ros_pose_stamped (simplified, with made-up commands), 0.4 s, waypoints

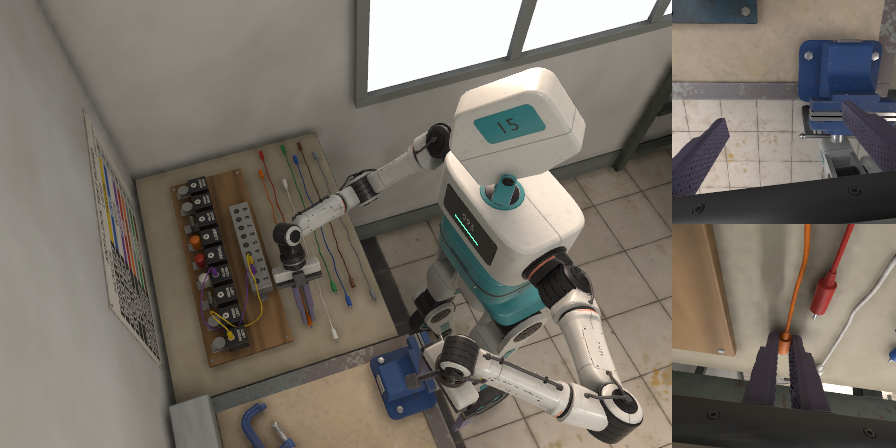R 540 -113 17, 10 59 -80, -99 15 -1, 13. L 399 300 281, 0 0 -100, 0 -100 0, 128. Base. Camera 742 540 1576, -22 -48 -85, -89 45 -2
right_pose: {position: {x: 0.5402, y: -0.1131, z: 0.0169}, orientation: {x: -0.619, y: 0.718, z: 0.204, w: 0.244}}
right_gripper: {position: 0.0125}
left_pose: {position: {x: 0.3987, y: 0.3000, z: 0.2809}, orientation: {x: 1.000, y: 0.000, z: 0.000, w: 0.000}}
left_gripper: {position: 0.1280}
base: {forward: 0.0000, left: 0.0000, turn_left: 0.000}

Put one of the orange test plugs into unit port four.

right_pose: {position: {x: 0.5398, y: -0.1153, z: 0.0299}, orientation: {x: -0.620, y: 0.719, z: 0.202, w: 0.242}}
right_gripper: {position: 0.0000}
left_pose: {position: {x: 0.3993, y: 0.3000, z: 0.2806}, orientation: {x: 1.000, y: 0.000, z: 0.000, w: 0.000}}
